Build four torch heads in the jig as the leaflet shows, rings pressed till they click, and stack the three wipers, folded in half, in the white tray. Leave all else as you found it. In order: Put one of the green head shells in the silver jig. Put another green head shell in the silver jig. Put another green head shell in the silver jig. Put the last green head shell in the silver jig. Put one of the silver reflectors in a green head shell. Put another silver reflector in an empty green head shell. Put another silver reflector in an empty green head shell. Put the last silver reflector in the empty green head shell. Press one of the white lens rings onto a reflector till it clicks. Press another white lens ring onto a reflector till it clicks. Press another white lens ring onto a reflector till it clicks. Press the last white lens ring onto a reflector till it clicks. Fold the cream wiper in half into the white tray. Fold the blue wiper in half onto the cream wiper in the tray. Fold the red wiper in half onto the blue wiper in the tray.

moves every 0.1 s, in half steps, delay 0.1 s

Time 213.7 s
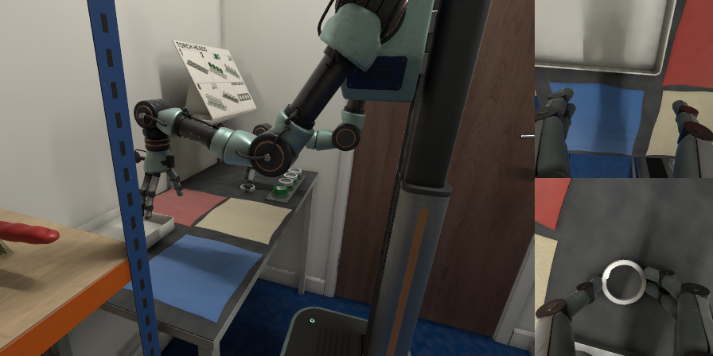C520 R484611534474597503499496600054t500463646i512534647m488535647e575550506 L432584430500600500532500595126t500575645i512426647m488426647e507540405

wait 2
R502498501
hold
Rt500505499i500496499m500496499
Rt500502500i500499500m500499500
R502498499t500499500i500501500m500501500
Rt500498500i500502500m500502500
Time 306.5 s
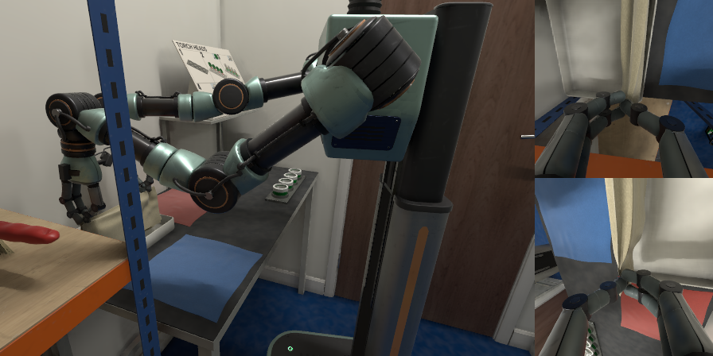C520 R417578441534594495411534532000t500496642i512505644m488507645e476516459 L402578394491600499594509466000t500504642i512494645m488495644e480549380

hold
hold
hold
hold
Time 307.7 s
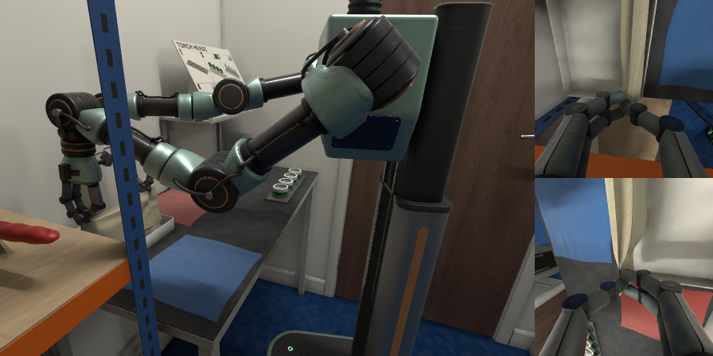C520 R417578441534594495411534532000t500496642i512505644m488507645e476516459 L402578394491600499594509466000t500504642i512494645m488495644e480549380

hold
hold
R506500502499500502500 L500500500
R503502503 L498502501
R500506506499500504500 L495508503502500501500
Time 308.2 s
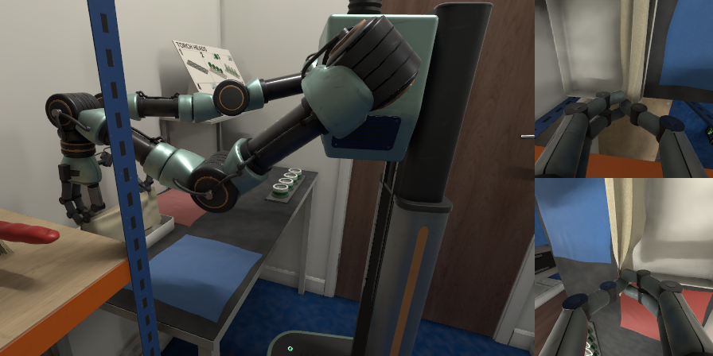C520 R417579441533594494411533532000t500496642i512505644m488507645e476517459 L402578394491600499594509466000t500504642i512494645m488495644e480549380

R498510508498500508500 L491512504
R494518509495500511500 L488518507502500501500
R491520510495500511500 L483520508504500501500
R489520511497500512500 L483522508504500501500
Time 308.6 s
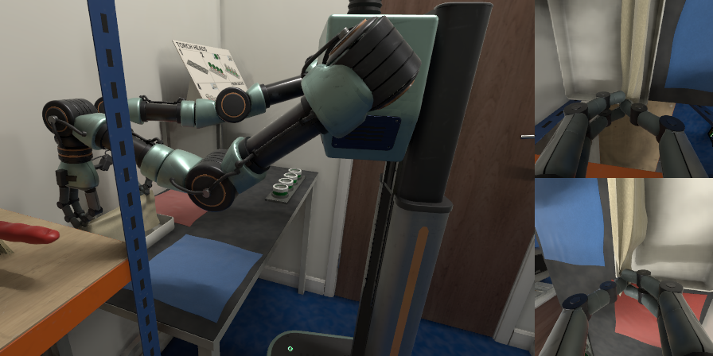C520 R415582442527596492409528531000t500496642i512505644m488507645e478522460 L399582395491600501594509466000t500504642i512494645m488495644e479548380

R489522510498502514500 L481522507504500501500
R487524509498502514500 L481522507
R487522509501500513500 L482522506501500502500
R485520508503500511500 L482522506503500505500
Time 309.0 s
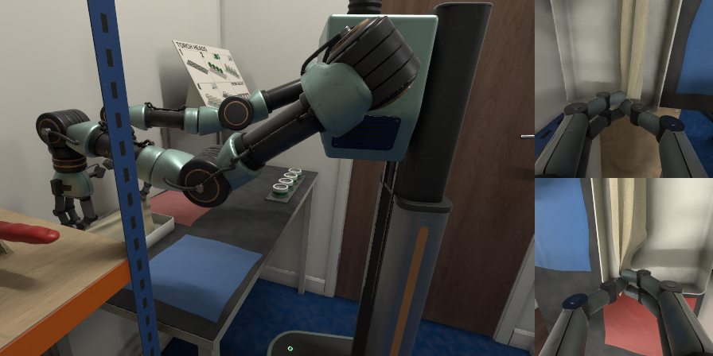C520 R411587444518598490407520531000t500495642i512505644m488507645e480527461 L394587397490599503594510467000t500504642i512494645m488495644e477545379

R486522507503500511500 L482524506
R485522508505500512500 L483522508501500504500
R485524508505500514500 L483520508
R488522507503500513500 L484522506501500504500
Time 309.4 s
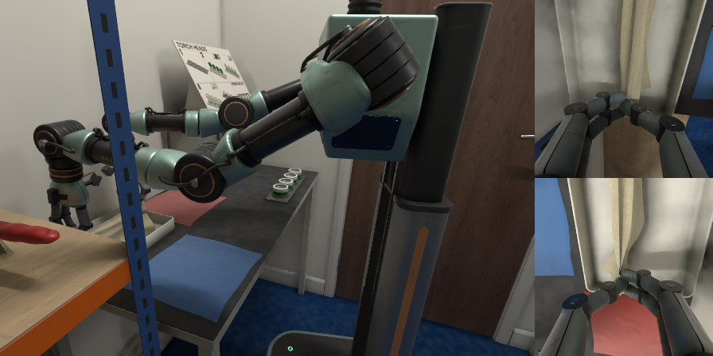C520 R407593445510599493406512532000t500495642i512505644m488507645e480528461 L390593399488599504593513467000t500504642i512494645m488495644e475543378

R488520507503500511500 L484520506
R488518507504500509500 L486516505501502502500
R490512506504500509500 L489514503501502502500
R497508503 L493510502
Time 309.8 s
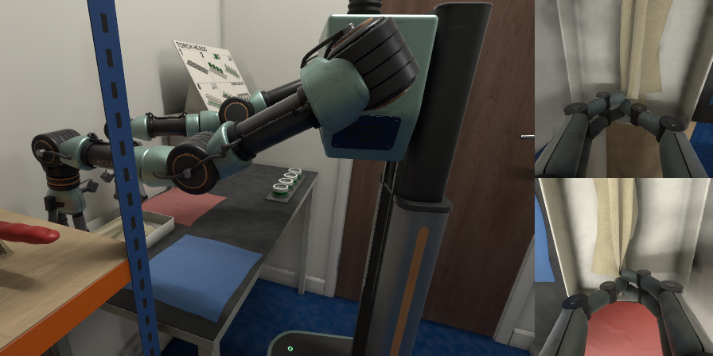C520 R403598447502600496405504532000t500495642i512505644m488507645e480528461 L386598400486599505593515466000t500504642i512494645m488495644e472539378

R501504502501500504500 L498504501
hold
hold
hold
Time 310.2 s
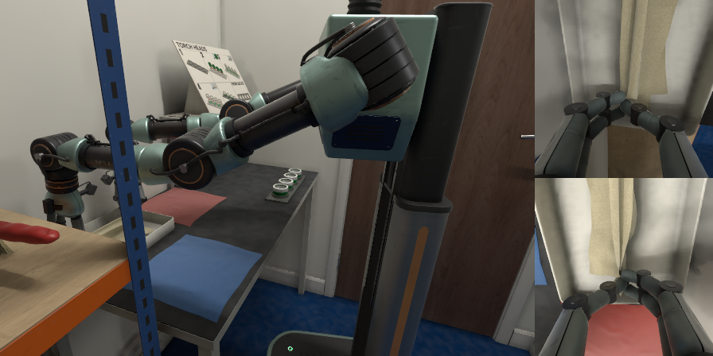C520 R402599447500600496405501532000t500495642i512505644m488507645e481529461 L384599400486599505593515466000t500504642i512494645m488495644e471537378

hold
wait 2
R508496502 L505496497
hold
hold
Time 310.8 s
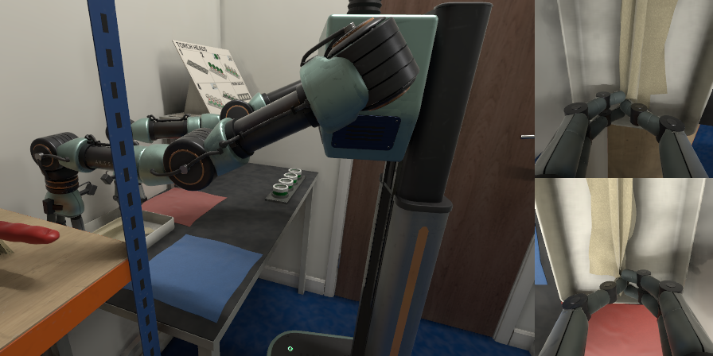C520 R402599447500600496405501532000t500495642i512505644m488507645e481530461 L385599400486599505593515466000t500504642i512494645m488495644e471537378

hold
R503500503 L502500501499500502500
R501502504501502502500 L498504501501500504500
R497506505502502507500 L495508503501500504500
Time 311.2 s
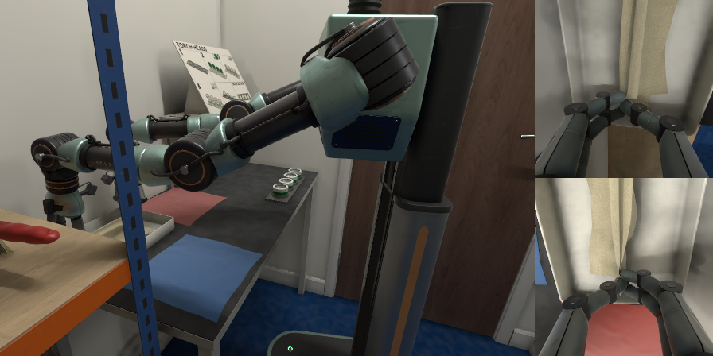C520 R402599447499600497405501532000t500495642i512505644m488507645e481530461 L384600400485599505593516466000t500504642i512494645m488495644e471537378

R493512504504500509500 L491512502502500507500
R488518507505500512500 L486516505504500509500
R485522508505500514500 L484522506504500509500
R485524508504500516500 L482522506503500511500
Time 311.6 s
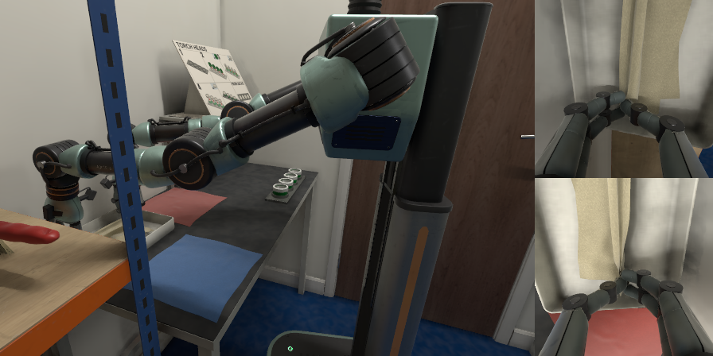C520 R399603448492600499406493533000t500495642i512505644m488507645e481531461 L381603401480598507592521467000t500504642i512494645m488495644e471537378

R485524508504500516500 L484522506503500511500
R488518507504500516500 L486518505503500511500
R490514508505500514500 L489514503503500511500
R495510505 L495508503502500509500
